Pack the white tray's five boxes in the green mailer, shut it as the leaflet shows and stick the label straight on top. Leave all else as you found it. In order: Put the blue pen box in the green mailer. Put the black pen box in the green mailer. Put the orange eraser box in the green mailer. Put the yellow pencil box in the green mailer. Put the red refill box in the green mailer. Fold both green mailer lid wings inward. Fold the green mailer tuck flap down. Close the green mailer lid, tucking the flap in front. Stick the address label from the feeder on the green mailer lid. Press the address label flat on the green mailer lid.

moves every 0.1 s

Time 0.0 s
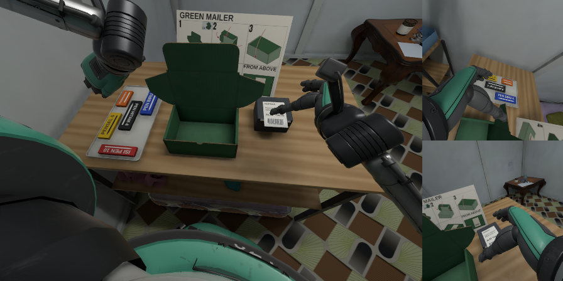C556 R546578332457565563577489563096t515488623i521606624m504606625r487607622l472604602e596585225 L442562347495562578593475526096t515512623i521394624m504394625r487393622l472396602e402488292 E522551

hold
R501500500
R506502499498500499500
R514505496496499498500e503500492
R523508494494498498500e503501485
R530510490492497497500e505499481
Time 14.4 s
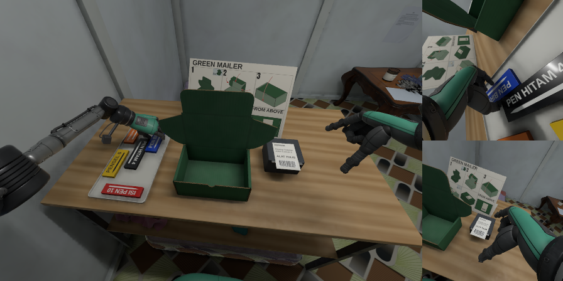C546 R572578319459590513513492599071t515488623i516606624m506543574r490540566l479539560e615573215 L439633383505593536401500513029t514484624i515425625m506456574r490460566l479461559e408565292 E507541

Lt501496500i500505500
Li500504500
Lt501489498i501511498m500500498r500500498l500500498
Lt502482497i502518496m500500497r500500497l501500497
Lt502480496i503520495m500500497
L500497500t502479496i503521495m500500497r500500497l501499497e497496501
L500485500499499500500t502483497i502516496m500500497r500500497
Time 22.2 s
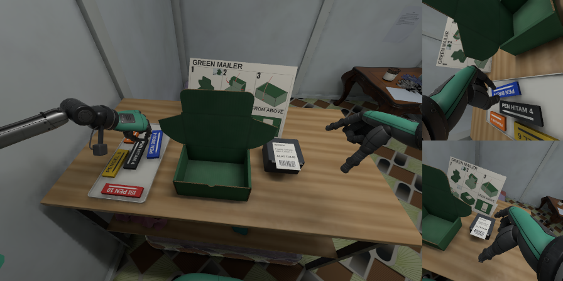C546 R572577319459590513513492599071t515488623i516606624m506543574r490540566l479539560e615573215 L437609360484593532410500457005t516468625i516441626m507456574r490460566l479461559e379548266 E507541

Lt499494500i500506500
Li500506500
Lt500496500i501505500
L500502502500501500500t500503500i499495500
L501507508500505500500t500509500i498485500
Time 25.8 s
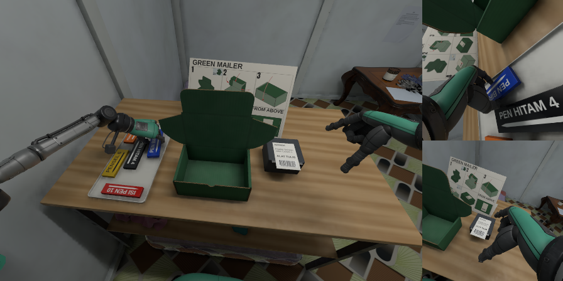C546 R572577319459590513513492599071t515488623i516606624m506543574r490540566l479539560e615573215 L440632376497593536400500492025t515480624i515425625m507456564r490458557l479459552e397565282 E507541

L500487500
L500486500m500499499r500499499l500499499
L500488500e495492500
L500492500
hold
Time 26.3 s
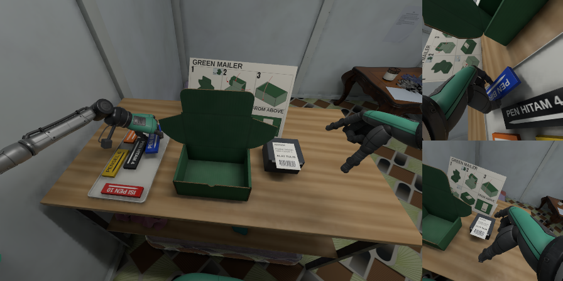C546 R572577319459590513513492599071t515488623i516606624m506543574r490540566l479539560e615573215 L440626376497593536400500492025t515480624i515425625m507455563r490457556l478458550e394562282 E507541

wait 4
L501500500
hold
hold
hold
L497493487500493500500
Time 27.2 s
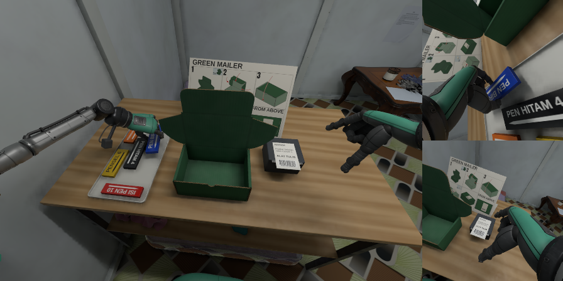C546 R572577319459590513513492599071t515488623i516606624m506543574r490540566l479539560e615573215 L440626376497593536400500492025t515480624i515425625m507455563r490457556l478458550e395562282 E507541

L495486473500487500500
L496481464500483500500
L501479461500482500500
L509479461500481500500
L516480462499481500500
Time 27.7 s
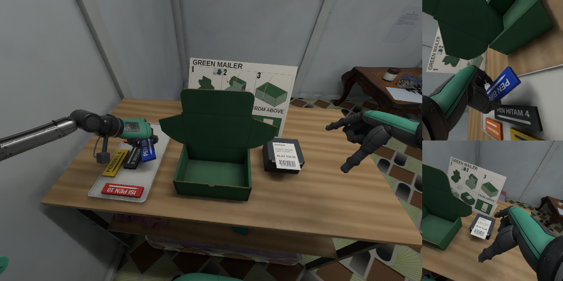C546 R572577319459590513513491599071t515488623i516606624m506543574r490540566l479539560e615573216 L439617358486593534407499462025t515480624i515426625m507455563r490457556l478458550e380550267 E507541

L522481465499481499500
L527483469499481499500
L533485474500480500500
L537486478500480500500
L540489483500480500500
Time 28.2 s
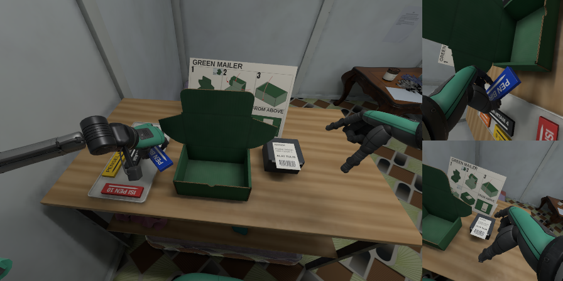C546 R572577319459590513513492599071t515488623i516606624m506543574r490540566l479539560e615573216 L454608342476593527426500432025t515480624i515426625m507455563r490457556l478458550e379550266 E507541

L542492487500480500500
L544494491500481500500e537536536
L545496493500481500500e546535537
L546498496500481501500e555533537
L547500497499481501500e560529533
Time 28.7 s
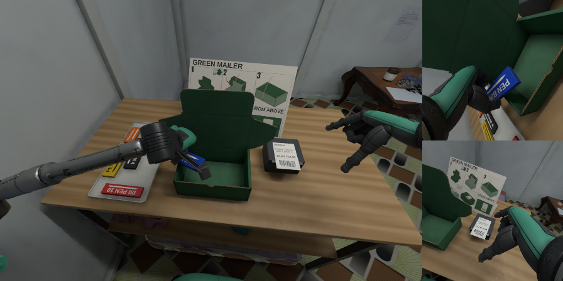C546 R572577319459590513513491599071t515488623i516606624m506543574r490540566l479539560e615573215 L477605336468593517455501411025t515480624i515426625m507455563r490457556l478458550e400569283 E507541

L547502500499481501500e563524529
L545503502500481500500e563518523
L540504502500483500500e556511517
L532503502500487500500
L518501502500493501500
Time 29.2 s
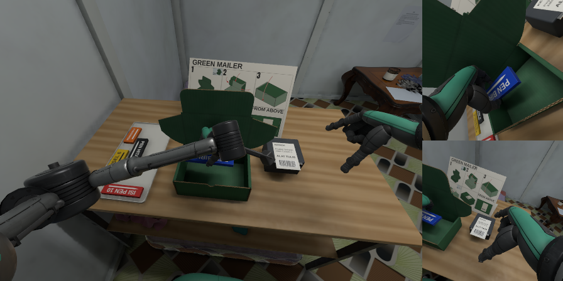C546 R572577319459590513513492599071t515488623i516606624m506543574r490540566l479539560e615573215 L499607336465593505486500401025t515480624i515426625m507455563r490457556l478458550e430577294 E507541

L506501500
hold
hold
L503513503500500499500
L507527505
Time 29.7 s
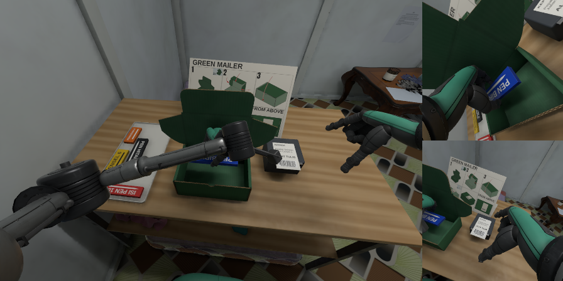C546 R572577319459590513513491599071t515488623i516606624m506543574r490540566l479539560e615573215 L501609337464593504488500401025t515480624i515426625m507455563r490457556l478458550e433578294 E507541

L506537503
L502541501
L500539499
L500532499
L500524500e501504496
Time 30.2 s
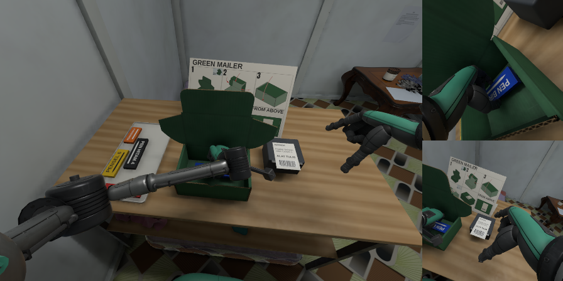C546 R572577319459590513513492599071t515488623i516606624m506543574r490540566l479539560e615573215 L503629338464593504488500401025t515480624i515426625m507455563r490457556l478458550e434584289 E507541

L500517500t501485497i502515497e500502498
L500509500t501495499i501505499
Lt500501500i500499500
Lt500501500i500499500
Lt500502500i500499500
Lt500502500i500498500
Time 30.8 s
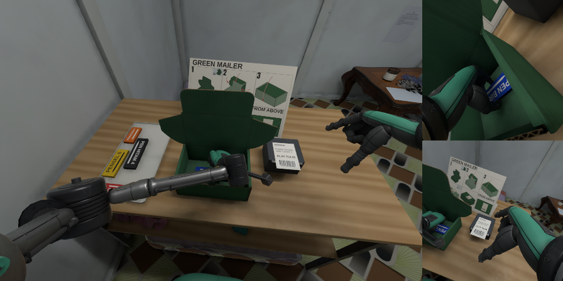C546 R572577319459590513513492599071t515488623i516606624m506543574r490540566l479539560e615573215 L503634338465593504488500401029t515483624i515423625m507455563r490457556l478458550e434584288 E507541

Lt500506500i500495500m500501502r500501501l500501501
Li500495500m500501505r500503503l501503503
Li500497500m500502507r500502506l500501504
Lm500501507l500501503
Lm500500506r500500503l500500506
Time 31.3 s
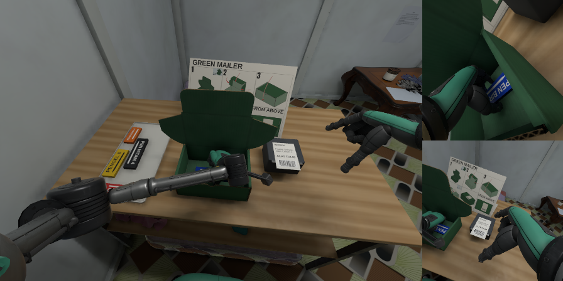C546 R572577319459590513513492599071t515488623i516606624m506543574r490540566l479539560e615573215 L503634338465593504488500401036t515488624i515418625m507457571r490460562l478460554e434584288 E507541

Lr500500502
Lr500500502
Lr500500502
Lm500500501r500500502
Lr500500502
Lr500500502
L500497500
L500485500
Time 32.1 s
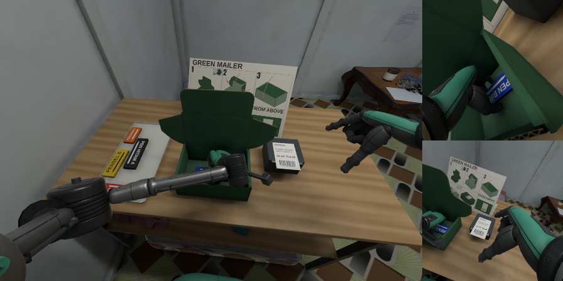C546 R572577319459590513513492599071t515488623i516606624m506543574r490540566l479539560e615573215 L503634338465593504488500401036t515489624i515418625m507456574r490460566l478461559e434584288 E507541

L499471500
L499462499
L499460499500499500500i500499500
L498462499501497500500e501489510
L495465498501495499500
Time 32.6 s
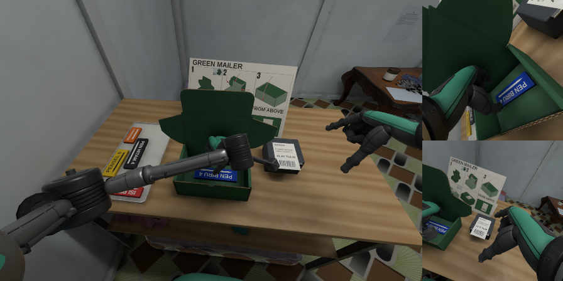C546 R572577319459590513513492599071t515488623i516606624m506543574r490540566l479539560e615573215 L503617338465594504489501401037t515489624i515418625m507456574r490460566l478461559e434580292 E507541

L484474496503490496500
L473483494505485494500
L467491494505483494500
L465495496505483494500
L465498500506483494500
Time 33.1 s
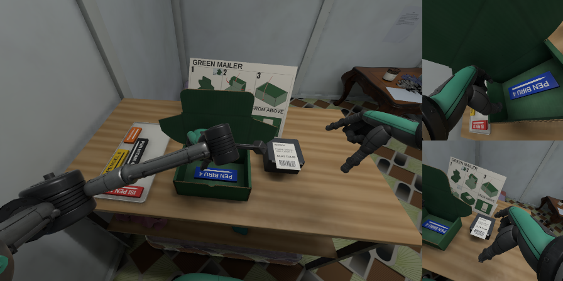C546 R572577319459590513513492599071t515488623i516606624m506543574r490540566l479539560e615573215 L491606335473596504512508401037t515489624i515418625m507456574r490460566l478461559e425581289 E507541

L465499503506483493500e476501488
L465501505505483493500e476499488
L465503506505483494500
L465504508506482494500
L466504509506483494500
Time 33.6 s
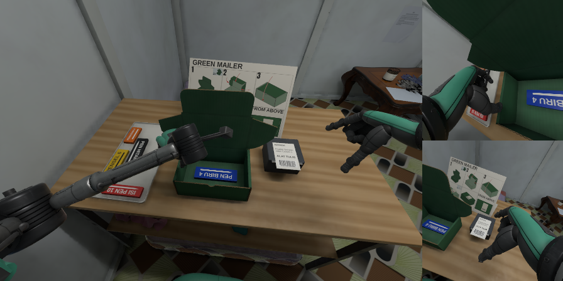C546 R572577319459590513513491599071t515488623i516606624m506543574r490540566l479539560e615573215 L471607338485598509547515413037t515489624i515418625m507456574r490460566l478461559e412581282 E507541

L467505511505483493500
L468505512506483493500
L469506512506483494500e487498490
L469507513506483494500
L469508514506483493500
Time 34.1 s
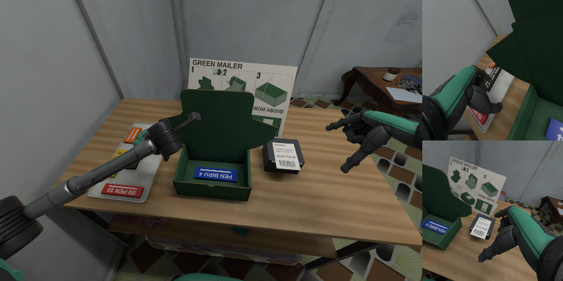C546 R572577319459590513513491599071t515488623i516606624m506543574r490540566l479539560e615573215 L454611345494599516574515434037t515489624i515418625m507456574r490460566l478461559e404581275 E507541

L470509515506483493500
L470509515505483494500
L471509515505483494500
L471510516506483493500
L472511516506483493500e498500497
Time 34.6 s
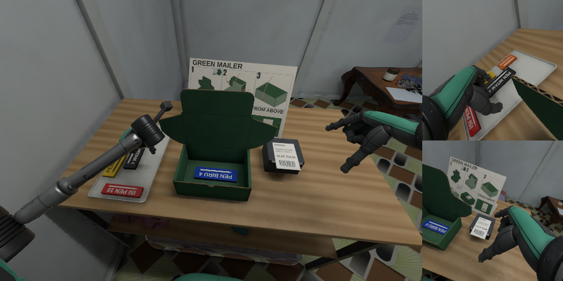C546 R572577319459590513513492599071t515488623i516606624m506543574r490540566l479539560e615573215 L439615353500597524591510459037t515489624i515418625m507456574r490460566l478461559e402583271 E507541

L472511516506483494500
L473511516506484494500
L476511514505485494500
L481509511504488495500
L490505506503493498500
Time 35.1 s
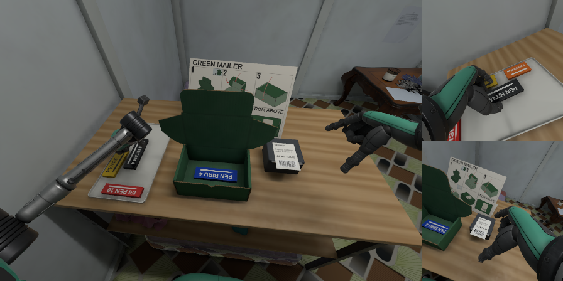C546 R572578319459590513513492599071t515488623i516606624m506543574r490540566l479539560e615573215 L425621362503594534599501488037t515489624i515418625m507456574r490460566l478461559e404584271 E507541

hold
hold
hold
L500510502
L501520504
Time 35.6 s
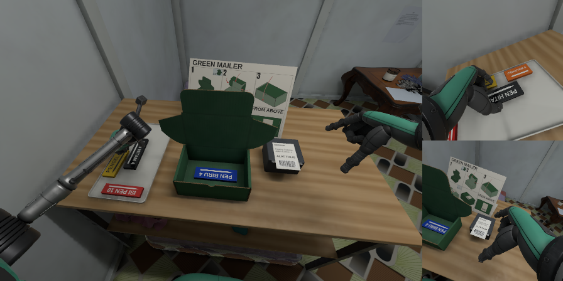C546 R572578319459590513513491599071t515488623i516606624m506543574r490540566l479539560e615573215 L424623363503593536600500492037t515489624i515418625m507456574r490460566l478461559e404584271 E507541

L502521503
L501517502t500497500i500503500
L500516501t500495500i500505500
L500515500i500505500
L500509500t500496500i500501500
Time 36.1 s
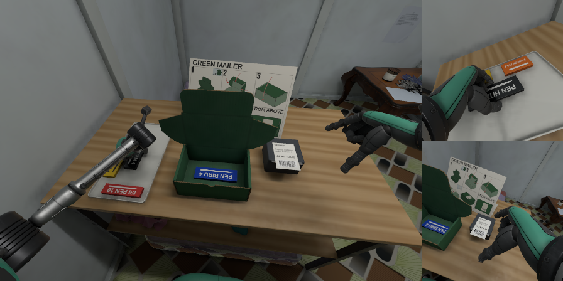C546 R572578319459590513513492599071t515488623i516606624m506543574r490540566l479539560e615573215 L424634364503593536600500492031t515485624i515422625m507456574r490460566l478461559e407587270 E507541

Lt500496500i500499500
hold
Lt500496500i500499500
Lt500496500
Lt500496500
Lt500496500
Lt499496500
Lt499495500
hold
Lt499495500
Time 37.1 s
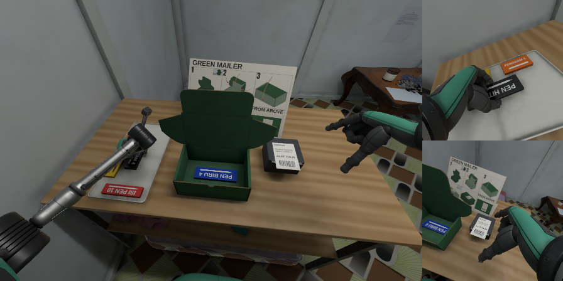C546 R572578319459590513513491599071t515488623i516606624m506543574r490540566l479539560e615573216 L424634365503593536600500492026t516479625i515420625m507456574r490460566l478461559e407587270 E507541

Lt500495499i501505500
Lt500488497i501513498m500500497r500500497l501500498
Lt501481495i502520497
L499501499t501480495i502520497m500500497r500500497l501499497
Lt501479495i502520497m500500497r500500497
Lm500500497r500500497l500500498
L499500500i502519496m500500497r500500497l500500498
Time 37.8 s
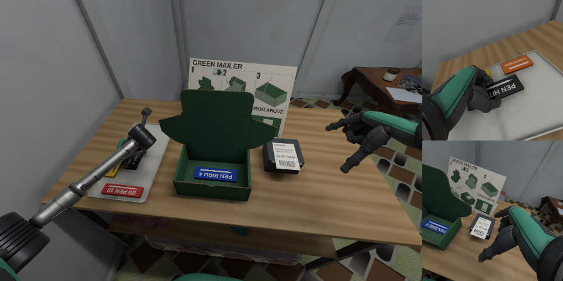C546 R572578319459590513513492599071t515488623i516606624m506543574r490540566l479539560e615573215 L424634364503593536600500492023t516478624i515423625m507456569r490460561l479460555e407587270 E507541

L499494500m500500497r500500497l500500498e496496502
L500486500
L500481500500501500500m500500497r500499497l500499498
L500479499500503499500
L500474496500508500500m500500497l500499498
